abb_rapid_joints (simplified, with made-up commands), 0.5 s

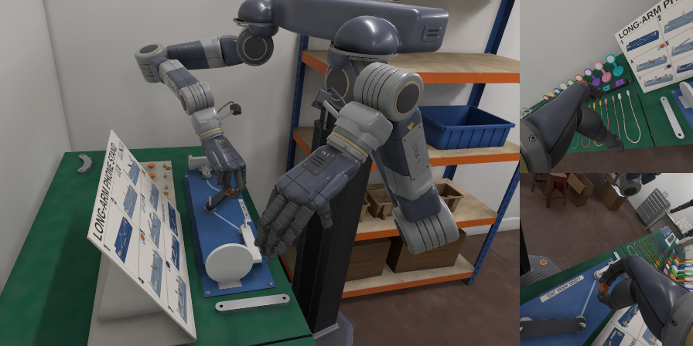R joints 29 75 -103 115 -97 50 160, 268 38 137, -1 -1 -100, -25 97 -1, 16, tips 15 30 124, 24 60 126, 6 62 125, -10 42 56, -22 42 51. L joints 91 49 -41 123 65 -110 -1, 338 398 279, 0 0 -100, -100 0 0, 96, tips 15 12 123, 21 -106 124, 4 -106 125, -13 -107 122, -28 -104 102. Torso joints 619. Base. Camera 627 754 613, -46 -75 -47, -87 49 6
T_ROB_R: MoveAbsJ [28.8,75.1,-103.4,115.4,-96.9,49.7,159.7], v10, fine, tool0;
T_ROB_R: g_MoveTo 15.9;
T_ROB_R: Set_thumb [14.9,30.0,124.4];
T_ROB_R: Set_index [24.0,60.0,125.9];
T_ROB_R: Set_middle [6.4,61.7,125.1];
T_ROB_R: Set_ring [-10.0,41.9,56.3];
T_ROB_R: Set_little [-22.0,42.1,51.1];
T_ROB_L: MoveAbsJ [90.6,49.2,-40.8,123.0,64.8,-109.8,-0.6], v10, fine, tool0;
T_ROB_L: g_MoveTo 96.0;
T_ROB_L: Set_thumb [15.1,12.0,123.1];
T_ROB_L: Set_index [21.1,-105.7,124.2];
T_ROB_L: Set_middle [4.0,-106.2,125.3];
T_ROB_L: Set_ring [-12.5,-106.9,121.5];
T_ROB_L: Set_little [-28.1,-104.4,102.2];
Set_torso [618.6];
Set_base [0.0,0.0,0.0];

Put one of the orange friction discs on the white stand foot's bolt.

T_ROB_R: MoveAbsJ [13.3,71.9,-101.5,103.9,-93.8,49.8,151.7], v150, fine, tool0;
T_ROB_R: g_MoveTo 1.3;
T_ROB_R: Set_thumb [15.6,38.7,121.9];
T_ROB_R: Set_index [22.9,54.4,123.8];
T_ROB_R: Set_middle [6.3,57.2,123.4];
T_ROB_R: Set_ring [-10.2,42.1,56.2];
T_ROB_R: Set_little [-21.5,41.7,51.3];
T_ROB_L: MoveAbsJ [90.6,49.2,-40.7,123.1,64.8,-109.9,-0.5], v10, fine, tool0;
Set_base [-0.1,0.2,0.0];
